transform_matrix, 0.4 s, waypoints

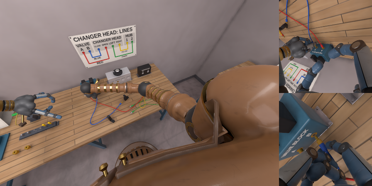R 778 124 54, 52 -1 -85, -85 1 -52, 0, tips 0 25 138, 14 0 181, 0 -22 98, -15 -1 181. L 667 389 211, 25 -56 -79, -32 72 -62, 26, tips 0 23 163, 146 0 157, 0 -23 163, -146 0 158. Base. Camera 103 -27 808, 52 -26 -81, -44 -90 0
right matrix: -0.015 -0.852 0.523 0.778 -1.000 0.012 -0.009 0.124 0.001 -0.523 -0.853 0.054; gripper: 0.000; thumb: 0.000 0.025 0.138; index: 0.014 0.000 0.181; middle: 0.000 -0.022 0.098; ring: -0.015 -0.001 0.181
left matrix: -0.912 -0.322 0.255 0.667 -0.411 0.716 -0.565 0.389 -0.001 -0.619 -0.785 0.211; gripper: 0.026; thumb: 0.000 0.023 0.163; index: 0.146 0.000 0.157; middle: 0.000 -0.023 0.163; ring: -0.146 0.000 0.158
base: 0.000 0.000 0.000

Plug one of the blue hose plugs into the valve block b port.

right matrix: -0.011 -0.856 0.518 0.779 -1.000 0.009 -0.006 0.123 0.001 -0.518 -0.856 0.054; thumb: 0.000 0.034 0.123; index: 0.005 0.000 0.177; middle: 0.000 -0.023 0.104; ring: -0.006 -0.001 0.177
left matrix: -0.912 -0.322 0.255 0.667 -0.411 0.716 -0.565 0.389 -0.001 -0.620 -0.785 0.211; thumb: 0.000 0.024 0.163; middle: 0.000 -0.023 0.162; ring: -0.145 0.000 0.157
